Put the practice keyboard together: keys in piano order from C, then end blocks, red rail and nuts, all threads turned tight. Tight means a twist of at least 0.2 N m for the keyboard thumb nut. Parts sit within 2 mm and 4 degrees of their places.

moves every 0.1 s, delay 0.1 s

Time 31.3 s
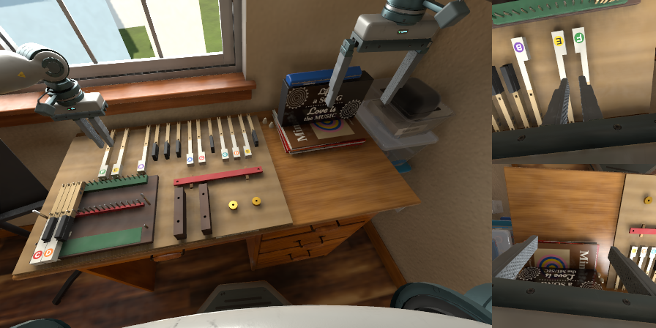C553 R569581354500600500400500492128e639533309 L387630367500600499402500482019e354547291

L505514539e528508533
L503518523
L500515510
hold
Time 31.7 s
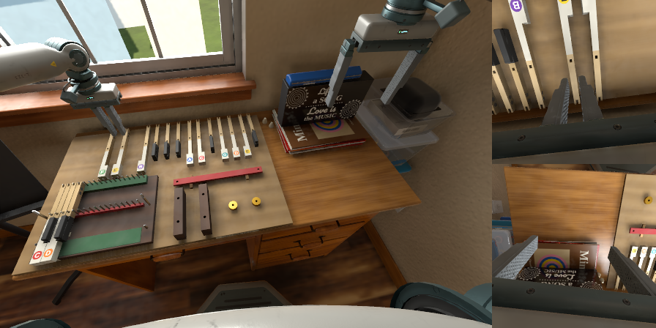C553 R569582354500600500400500492128e639533309 L389634382500600499402500482019e363550302

hold
L500500499
hold
hold
hold
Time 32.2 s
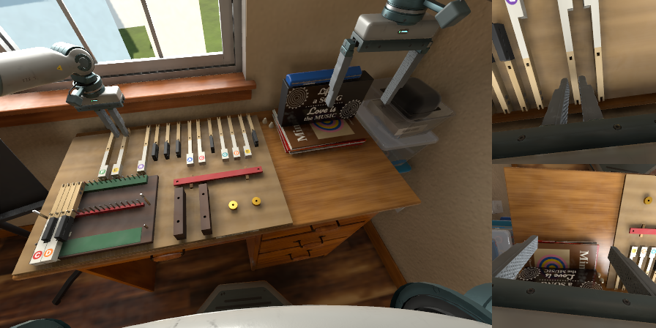C553 R569581354500600500400500492128e639533309 L390637383500600500402500482019e364551303

L499504499
L499509499
L500514499
L500515499
L500511499
